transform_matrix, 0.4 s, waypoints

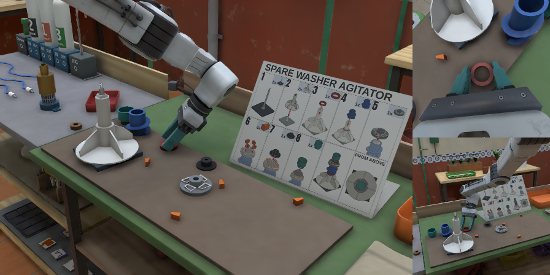R 803 116 32, -48 43 -77, 67 74 0, 50. Base. Camera 39 -763 635, 64 62 -46, 69 -72 1
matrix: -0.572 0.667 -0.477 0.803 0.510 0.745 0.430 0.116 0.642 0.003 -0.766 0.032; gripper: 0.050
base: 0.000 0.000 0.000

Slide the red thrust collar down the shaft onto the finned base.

matrix: -0.569 0.671 -0.476 0.802 0.513 0.742 0.432 0.117 0.642 0.002 -0.766 0.056; gripper: 0.040
